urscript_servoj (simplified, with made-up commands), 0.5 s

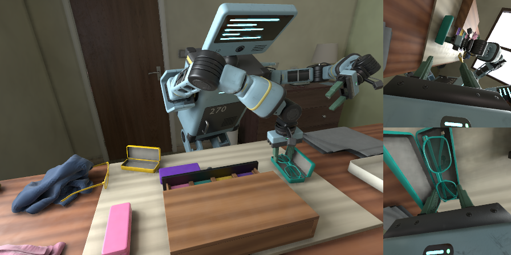R joints 145 5 -123 96 -59 52 93, 461 35 853, -6 17 -98, -35 -93 -13, 45. L joints 123 75 -78 106 -39 74 30, 456 267 1046, 0 -82 -58, 0 -58 82, 66. Torso joints 352. Base. Camera 923 -543 1277, -85 36 -39, 41 91 -5
right: servoj([2.5226, 0.0936, -2.1413, 1.6718, -1.0327, 0.9002, 1.6296])
right: rq_move(151)
left: servoj([2.1535, 1.3163, -1.3695, 1.8521, -0.6766, 1.2860, 0.5227])
left: rq_move(103)
set_torso([0.352])
set_base([0.000, 0.000, 0.0000])

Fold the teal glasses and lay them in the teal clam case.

right: servoj([2.5210, 0.0948, -2.1395, 1.6721, -1.0303, 0.9005, 1.6286])
right: rq_move(117)
